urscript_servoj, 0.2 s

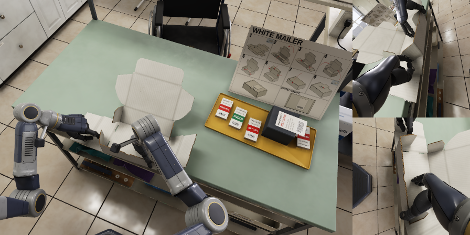R joints 22 65 -71 85 62 -91 2, 476 -52 889, -22 -32 -92, 55 74 -39, 96, tips 16 -8 122, 21 106 124, 4 106 125, -13 107 122, -28 103 103. L joints 15 23 5 99 40 -106 -58, 463 202 866, 4 -8 -100, -55 83 -9, 0, tips 33 -78 95, 29 -109 121, 5 -40 64, -10 -38 59, -22 -37 54. Torso joints 548. Base. Camera 159 -271 1753, 51 17 -84, 37 -93 4
servoj([0.3763, 1.1371, -1.2348, 1.4891, 1.0734, -1.5893, 0.0352]) # right
rq_move(0) # right
set_thumb([0.016, -0.008, 0.122]) # right
set_index([0.021, 0.106, 0.124]) # right
set_middle([0.004, 0.106, 0.125]) # right
set_ring([-0.013, 0.107, 0.122]) # right
set_little([-0.028, 0.103, 0.103]) # right
servoj([0.2566, 0.4045, 0.0876, 1.7355, 0.7037, -1.8493, -1.0174]) # left
rq_move(255) # left
set_thumb([0.033, -0.078, 0.095]) # left
set_index([0.029, -0.109, 0.121]) # left
set_middle([0.005, -0.040, 0.064]) # left
set_ring([-0.010, -0.038, 0.059]) # left
set_little([-0.022, -0.037, 0.054]) # left
set_torso([0.548])
set_base([0.000, 0.000, 0.0000])

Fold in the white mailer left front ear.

servoj([0.3625, 1.1372, -1.2462, 1.4598, 1.0793, -1.6037, 0.0289]) # right
set_thumb([0.015, -0.008, 0.123]) # right
set_middle([0.004, 0.110, 0.125]) # right
set_little([-0.028, 0.105, 0.102]) # right
servoj([0.2448, 0.4927, 0.0569, 1.6029, 0.7451, -1.8758, -1.1203]) # left
set_thumb([0.033, -0.079, 0.095]) # left
set_index([0.029, -0.111, 0.121]) # left
set_ring([-0.010, -0.037, 0.059]) # left
set_base([0.000, 0.000, -0.0001])
